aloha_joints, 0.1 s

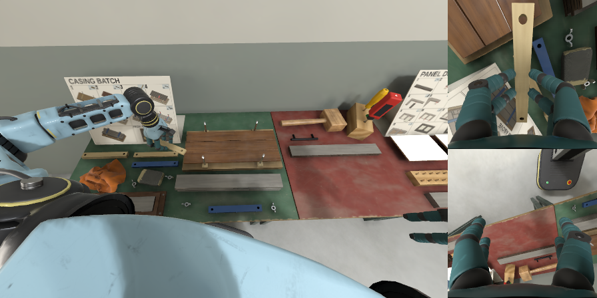R joints 81 121 -62 139 109 -99 -69, 245 -402 291, 0 0 -100, 0 100 0, 112, tips 19 -66 131, 19 66 131, -19 66 131, -19 -66 131. L joints 43 81 -60 115 77 -78 25, 391 361 93, 0 0 -100, -99 15 0, 18, tips 19 17 130, 19 -17 130, -19 -17 130, -19 17 130. Torso joints 733. Base. Head 16 58. Camera 118 19 618, 51 15 -85, 27 -96 0
[0.752, 1.409, -1.040, 2.005, 1.344, -1.366, 0.437, 0.16, 0.019, 0.017, 0.130, 0.019, -0.017, 0.130, -0.019, -0.017, 0.130, -0.019, 0.017, 0.130, 1.411, 2.107, -1.080, 2.429, 1.896, -1.733, -1.202, 1.00, 0.019, -0.066, 0.131, 0.019, 0.066, 0.131, -0.019, 0.066, 0.131, -0.019, -0.066, 0.131, 0.733, 0.000, 0.000, 0.000, 0.278, 1.013]

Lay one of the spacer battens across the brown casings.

[0.803, 1.329, -1.032, 2.013, 1.331, -1.451, 0.292, 0.03, 0.019, 0.005, 0.125, 0.019, 0.002, 0.122, -0.019, 0.002, 0.122, -0.019, -0.003, 0.121, 1.411, 2.107, -1.080, 2.428, 1.897, -1.734, -1.202, 1.00, 0.019, -0.066, 0.131, 0.019, 0.066, 0.131, -0.019, 0.066, 0.131, -0.019, -0.066, 0.131, 0.733, 0.000, 0.000, 0.000, 0.279, 1.013]
